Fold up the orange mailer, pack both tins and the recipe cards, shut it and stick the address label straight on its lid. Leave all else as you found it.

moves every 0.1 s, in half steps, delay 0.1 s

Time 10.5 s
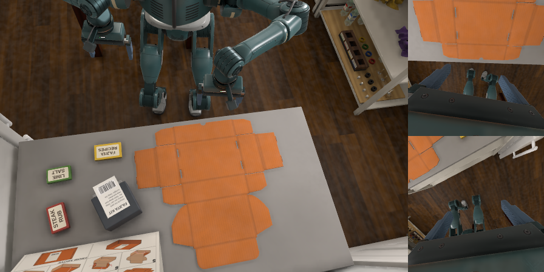C567 R442700399500600500400500501110e380656440 L529708365500600500400500502110e582664417

hold
R500496500 L500496500
R500484500e500486500 L500486500e500486500
R500470500e500468500 L500470500e500470500
R500456500e500456500 L500456500e500456500
R500448500e502454500 L500448500e498452500
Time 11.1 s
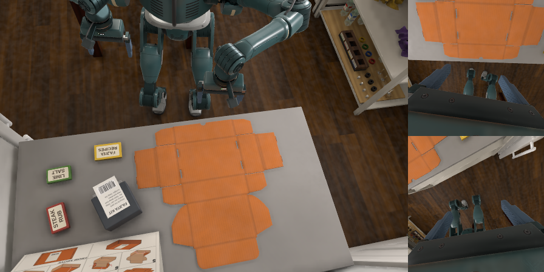C567 R442694399499600500400499501110e380651440 L529702365500600500400500502110e582658417

R500448500e502454500 L500448500e498454500
R500452500e502456500 L500452500e498456500
R500458500e500458500 L500458500e500458500
R500458500e500458500 L500458500e500458500
R500460500e500458500 L500458500e500458500
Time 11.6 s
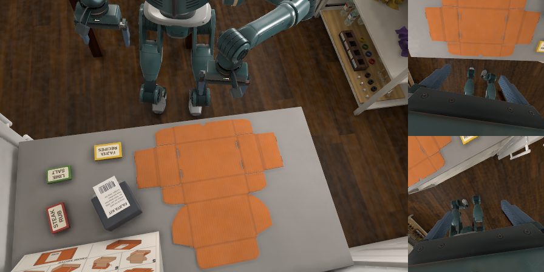C567 R442681399500600500400500501110e381639440 L529689365500600500400500502110e582647417

R500460500e500460500 L500460500e500458500
R500462500e500460500 L500462500e500460500
R500462500e500460500 L500462500e500460500
R500462500e500460500 L500462500e500460500
R500468500e498462500 L500468500e502462498
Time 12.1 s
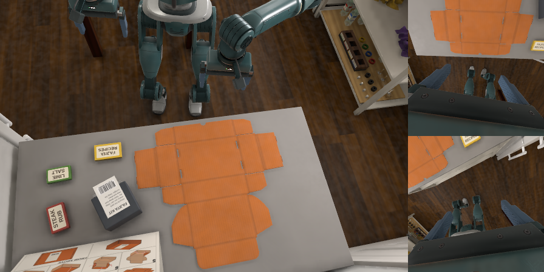C567 R442671399499600500400499501110e381629440 L529679365500600500400500502110e582636417

R500480500e498472498 L500480500e504474498
hold
R500500500
hold
hold
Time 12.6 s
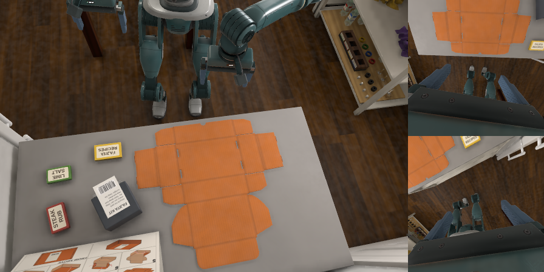C567 R442669399500600500400500501110e380625440 L529677365500600500400500502110e582633417

hold
B504501504
B515506516
B530512532
B542518544
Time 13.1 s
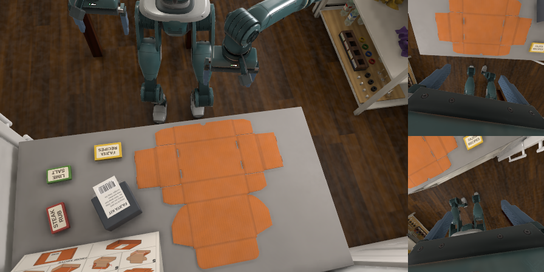C567 R448668392500600499400500497110e385625429 L536676362500600500400500497110e588633415

B548521550
B546520548
B536515539
B521508523
hold
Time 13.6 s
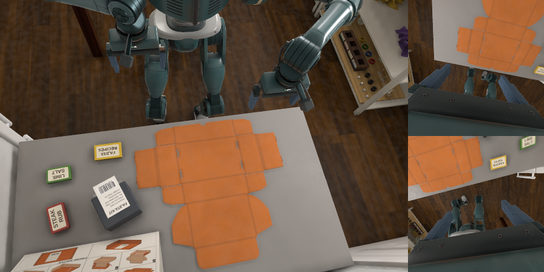C567 R474669365499600500402499482110e404625394 L566677348499600501402499482110e607633410

hold
hold
hold
hold
hold
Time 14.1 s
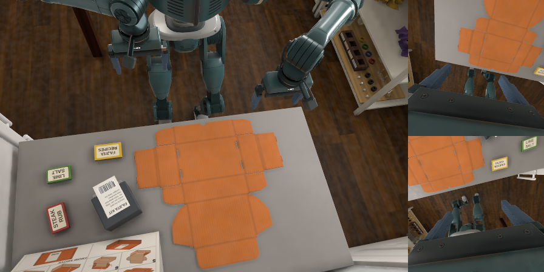C567 R473669366500600500402499482110e404625394 L565677349499600500402500483110e607633411

hold
hold
hold
R522506501508520481495 L480504489496482520495
R545508502516540463491 L459506481493462540491
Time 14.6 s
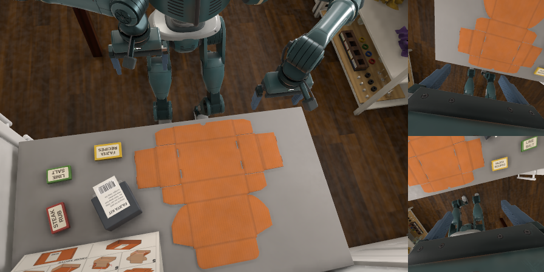C567 R475669366504600501401504487108e404626394 L563677349495600499403495478110e607633411

R556506498522548454500 L455502474495454550500
R556498496524548454496 L457496470497454551487
R553490491526550456500e481522504 L460486469499452551500
R550482484527550459496 L464480470501452551493
R547474480529548459500 L470474467503452550500
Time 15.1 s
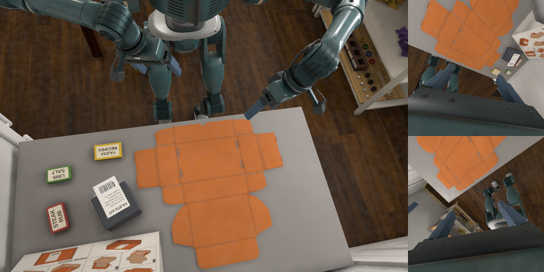C567 R489668364545588511415539535093e399633394 L552675341455588486432456441092e614641413

R544470475532548458495 L475468464505452550496e520518512
R540464468532548458500 L480464461507454551500e518516512
R534460464533548460496 L486460462509456551496
R531458460535546461500 L490456461511456552500
R526456456537544461496 L496454460513456552496
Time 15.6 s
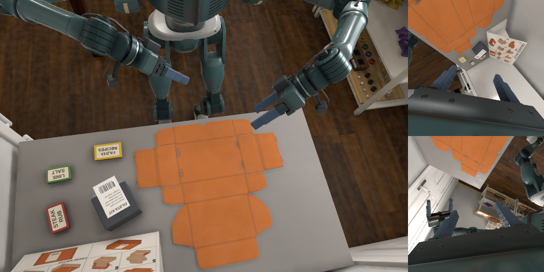C567 R499659356578563506457547577084e395638394 L547665331429563467487443419084e618646415

R521454451538542459500 L503452460515458554500
R515452450540542459496 L511452459517458555496
R508452446541540460500e490510506 L519450459517460555500
R503454447539536463500 L520454463515464552500
R499472465524524476500 L515472477511478535500
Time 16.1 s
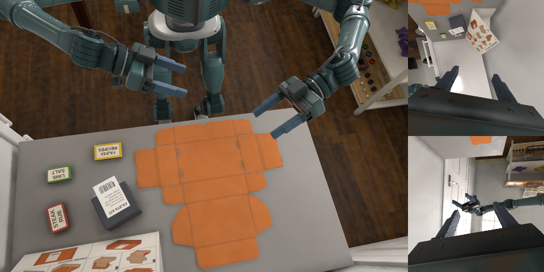C567 R502647342594532490503522598076e393642395 L550653321422532446542463417076e622651418

R499490487508510490500
hold
L498498502
hold
L500500500
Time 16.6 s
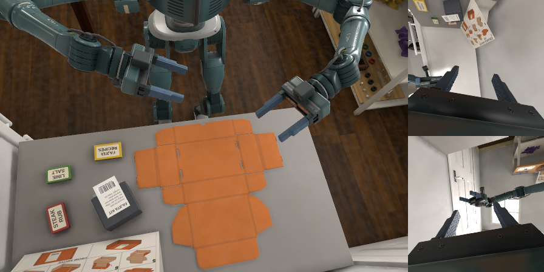C567 R502645340595528487508518598076e392643395 L551651320422529445546467418076e622652418

R499490487508508492496 L508490492504492511496
R495474464526520475500 L519472478513478536500e507502508
R490462445539530463496 L533460468519470553496e510504512
R483460439544534458500 L540460466520468558500
R477464438546532457496 L546464469520468558496
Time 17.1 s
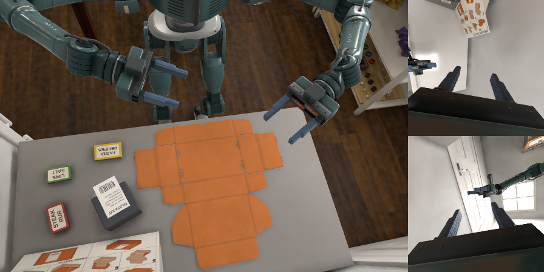C567 R500638329595508471530485594064e392645395 L558643313428509431569500428065e624652420

R472468439546530457500 L547466471522470560500
R470474440546530457496 L551472474521472562496
R467478444544530456500 L552476477521474562500
R465486445544528456496 L553482481521474562496
R460490446545526454500 L555488483521474562500
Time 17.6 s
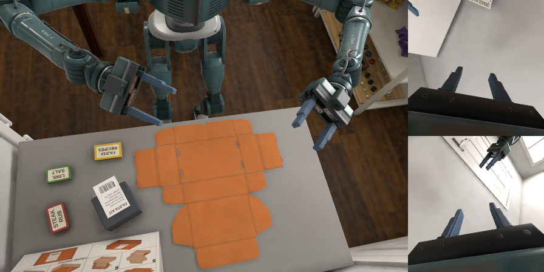C567 R492632316585490449537441572056e390649395 L570637308446491416571548449056e626654423

R460498448547524455496 L556494486521476562496
R459504452547522455500 L556502488521478562500
R458512456545522454496 L555508492521478562496
R459520460545522454500 L550516495521480564500
R461526463545522454496 L546522498521480564496
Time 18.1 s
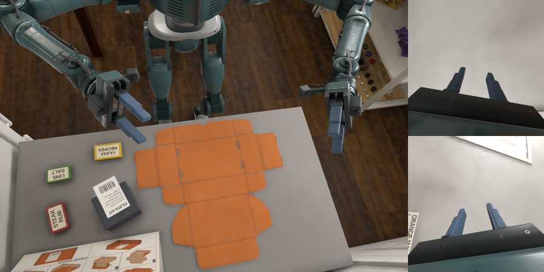C567 R481635304566485427516407534048e390656394 L584638305472485405539589475048e628656426

R464532468547522455500 L545530500521480564500
R474530478537518463500 L534526501516484549500
R488514491518508481500 L516516501509492524500
hold
R498498500
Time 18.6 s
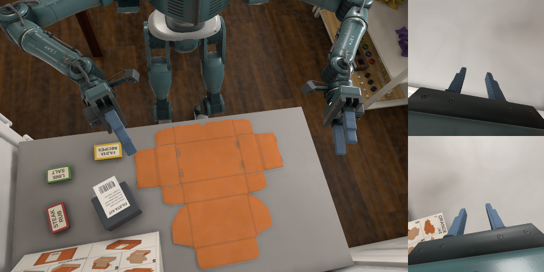C567 R476640299554489416494401509044e390660393 L591643305487490401508599488044e629658427

hold
hold
R490522492518508481496 L511518505509492524495
R478544487537518463491 L525540509518484551491
R476560489547520455500 L528556514523480562500
R479564493549520455496 L523562517525480563495
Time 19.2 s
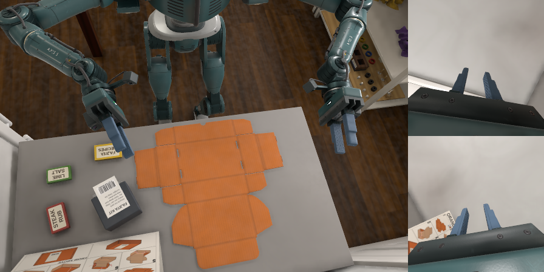C567 R472647297544497410473404490035e390664393 L595650307498498400480598498035e630661428

R484572501548522457500 L513568523525478563500
R488578508550524460495 L506574528526478561496
R493584515550524460500 L499582534528478559500
R497588524552524460495 L493586540530476560495
R503594535553524462500 L484590548532474558500e502510502
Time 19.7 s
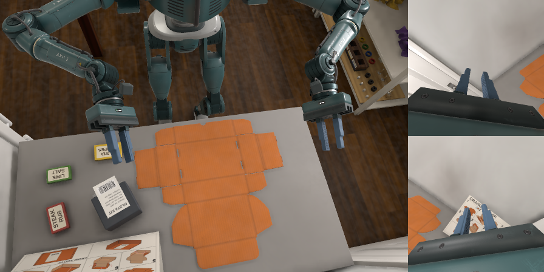C567 R469668300528525407435433463021e392668391 L596670315512525404431571510021e631666430

R507598544554526467495 L476592554535474555494e500506500
R510602555553528471500 L468596565536472551500e498508498
R514604567555530473494 L462600574538470549495
R516602579558530478500e513510486 L453600584543468546500
R515602591559532482497e516508485 L449598595546468541497
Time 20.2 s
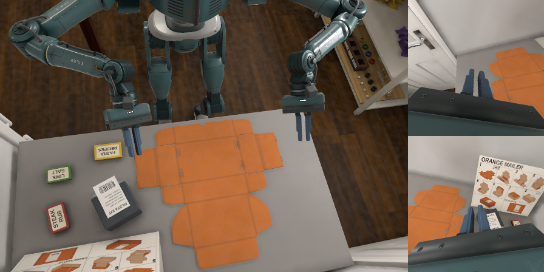C567 R472694316516562423412474460010e394672388 L587695333515562423404529504010e630669429

R513598601557532490500 L445594605548468535500
R515592608557532494495 L443586610549468529495
R523580611557528494500 L433576610549472529500
R530566605551524491500 L429564601543476530500e489514483
R524540569532516493500 L451538563526486520500
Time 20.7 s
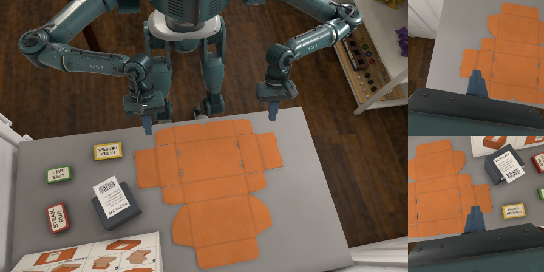C567 R477716344506591458402497479000e400677384 L572716361509591458401503484000e628674426

R511514527513506497500 L480514524510494508500
hold
hold
hold
hold
R502526462 L510524463
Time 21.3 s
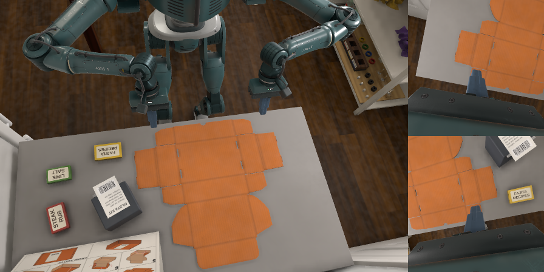C567 R478718347507593463402500482000e401677383 L569718364507593463402500482000e628674425

R504552425502500500500 L522550427502500500500
R506568407 L530566410
R506566407 L530564410502500500500
R507564410500500498500e537520481 L529562412
R506564407e542514478 L527562412500500500500
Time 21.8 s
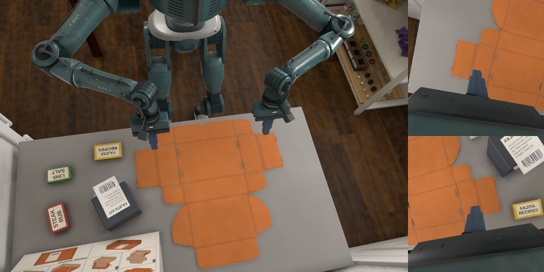C567 R479732328506593465402500482000e409683380 L575731345506593465402500481000e622680418

R506564405500500500500e550518478 L528564410
R506564407 L528562410500500500500
R507564410500500500500 L530560410
R507566413 L527562416500500500500
R505564438500500500500 L517562440e449518462
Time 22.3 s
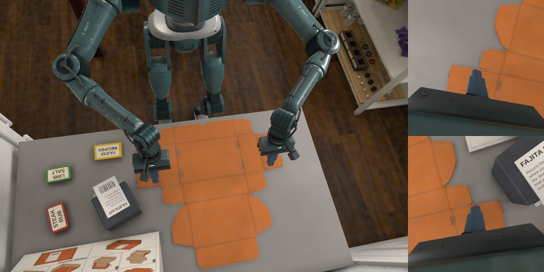C567 R481748304506594466402500482000e425689374 L582748322506594466402500481000e609687407

R503560468 L509556469
R502542490 L505540489
R502524498 L501526496
R502512500
L498506500
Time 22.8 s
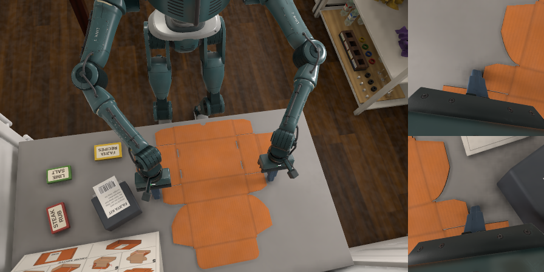C567 R481759298506594466402500482000e431693373 L584758316506594466402500481000e604690404

hold
hold
R512506503 L486504497502502500500
R523504505 L477502495
R529502506 L471502494
R525502506 L480500496
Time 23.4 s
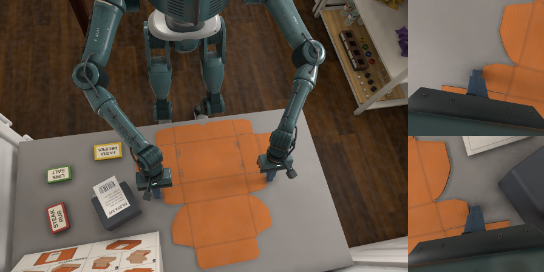C567 R483759298505594466402499482000e432693373 L581758316506594466402500482000e602690403

R523500505 L490498498
R529496506 L496494499
R535488508 L500488500
R537480508 L502480500
R539474509 L498474500
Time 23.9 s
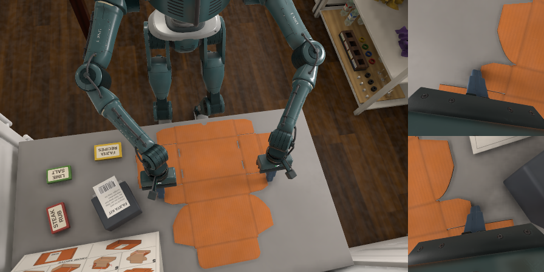C567 R486757299504594466401498483000e434692372 L584757316508594467402502481000e604689404

R541470509e512484492 L494470499
R543468509 L488468499
R543468509 L482468498
R541470509 L472470496
R537476508 L468476495
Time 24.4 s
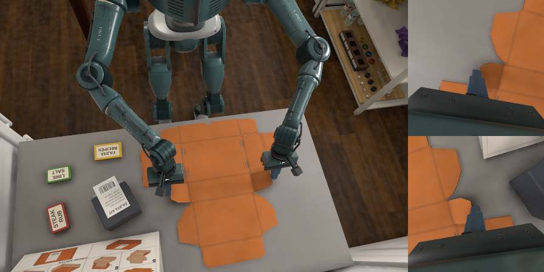C567 R492749300504594465401498483000e436688371 L584749316508594466402501481000e606685404

R529490506 L474488496
R519502506503496497500
hold
hold
R488512499502496490500 L508510502500504510500
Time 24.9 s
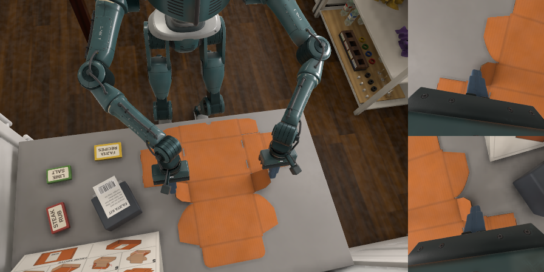C567 R495746300505594466402499482000e437687370 L582746316507594466402501481000e605685403

R468518495504494482500 L526516504499506516500
R460536493505494479500 L534536505498508520500
R469544493503492478500 L528546504495508521500
R484548497502492480500 L514550503495508521500
R502540498502494480500 L498540498496506520500
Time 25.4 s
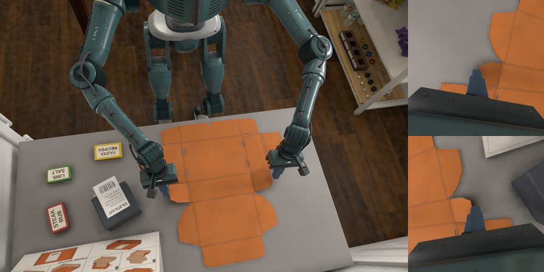C567 R488754299521593469404514477000e429693374 L587753317491593464402486487000e609690409

R514520501504494482500 L484520497497506516500
R520502502503494486500 L479500495497506514500
R522484503501496488500 L479484495497504512500
R523478505502496490500 L478480497498504510500e504490499
R529476506 L472476496
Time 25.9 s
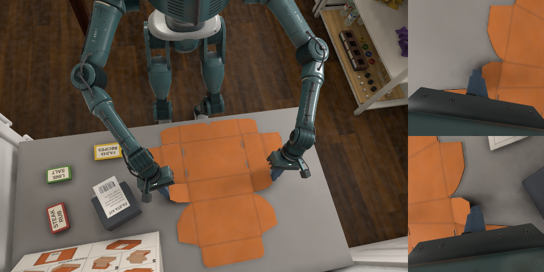C567 R492755300535590473408527473000e429695375 L584755316478590462404473492000e609692409

R537474508e510486492 L464474494
R543474509499500504500e517482487 L455472492502500498500
R549472511499502506500 L448474493503498495500
R557480512501502506500 L443480490502498492500
R559490513501502504500 L443490490501498494500
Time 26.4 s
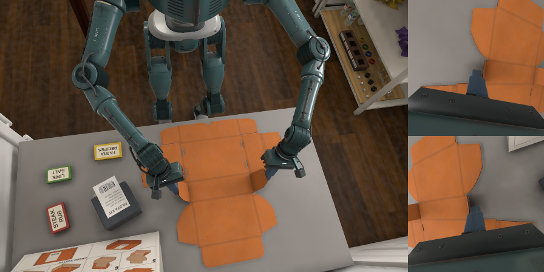C567 R502749302533590473407526473000e434692372 L574748314478590463404474492000e606689405

R557506510 L443506490
R555520510500500502500 L443520490
R551532509499502504500 L449534491501500496500
R543538509499502506500 L459540491499498494500
R529540506499502506500 L473540494499496494500
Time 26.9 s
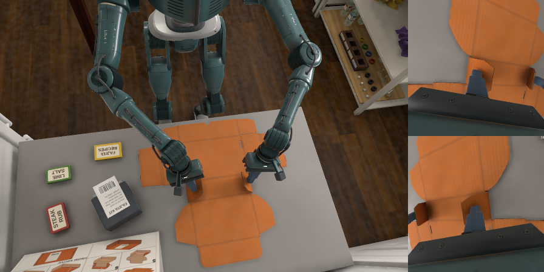C567 R516752304530591472406523474000e446694372 L560752312482591463403477491000e597691400

R516534503499502506500 L484532497501498494500
R506522501 L492518498
L496510501
hold
hold
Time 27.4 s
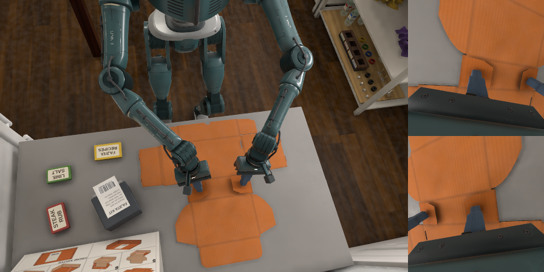C567 R519756305527592470405519475000e450695372 L557757311486592463402481489000e594692399

R480486498502500498500 L510482502501502504500
R454460496503500497500e442482495 L525458506
R425446496500502500500e421474495 L552446515500500498500e553470520
R414454508498504508500e420476501 L565454532502498492500e560470527
R411472524497506516500e420482509 L573472551503494486500e567474539
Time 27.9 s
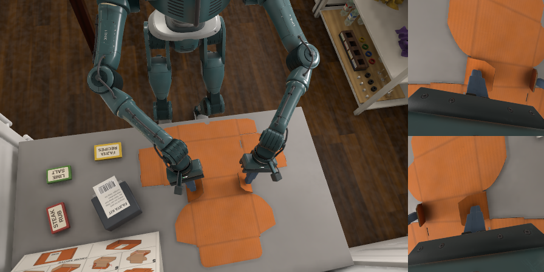C567 R508749305526592471405520476000e436691371 L564749313486592463402481490000e603688403

R411486540498506520500e419486517 L569488568504494482500
R417498562498506520500e420490521 L555496586504494480500
R428504576498508518500 L542502597504494482500
R440510587499506514500 L527510602503494486500
R449512591500504510500 L516514604502496490500
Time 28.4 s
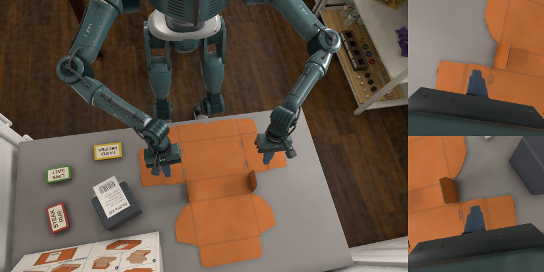C567 R487747319510594466402504482000e416689377 L579746334502594465401496484000e620685417

R458518597501502506500 L504516603
R468520599 L498520604
R472522600e454504535 L494522603
R476524593e458502534 L491526596
R484536566 L492536566
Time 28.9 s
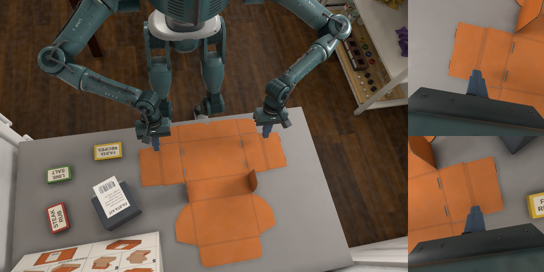C567 R477751344506594466401500483000e402690387 L579751361505594465401499483000e629685433

R493544531 L495544532
R500540510 L498540510
R502526502 L500526502
hold
L500510500502500498500
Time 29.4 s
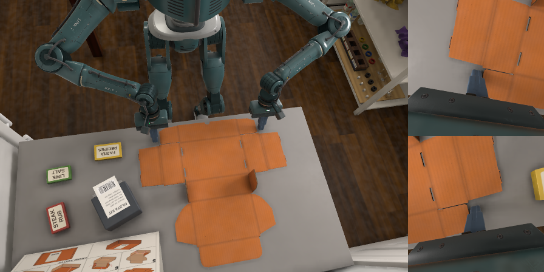C567 R476759351506594466401500483000e401693389 L578758367505594465401499483000e629688435

R500508500
hold
R502506500 L498510500
R510504502 L488506499
R520502504 L476502499e492502482
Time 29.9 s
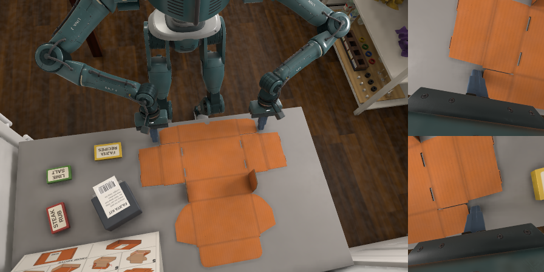C567 R476759351506594466401500483000e401693389 L578758367506594466401501483000e629688434

R525502506 L470502498e490502479
R520502504 L476502497
R518498504 L482498496
R518494504 L482494496
R518488504 L482488496499502506500
